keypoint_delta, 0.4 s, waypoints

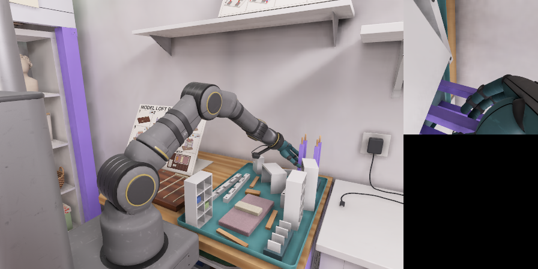R 357 344 849, 62 67 -41, 55 0 84, 24, tips 13 21 104, 20 57 105, 5 58 105. Base. Camera 438, 0 26 97, 100 2 0

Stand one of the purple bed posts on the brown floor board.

R500500500505501509494501492t500506500i500495500m500494500
